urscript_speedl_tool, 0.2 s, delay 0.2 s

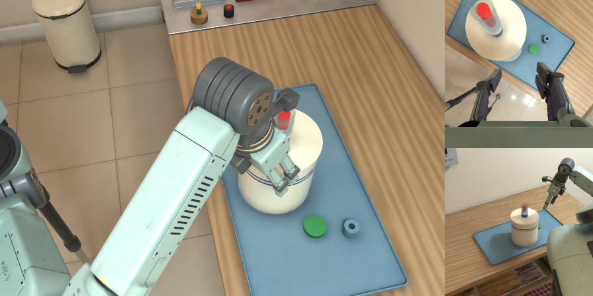R 66 601 393, 23 95 23, 70 0 -72, 66. Camera 853, -1 81 58, 100 1 0

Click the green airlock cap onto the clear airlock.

speedl(in_tool([0.026, 0.106, 0.170, 0.19, -0.15, -0.67]), a=5)
rq_move(114)
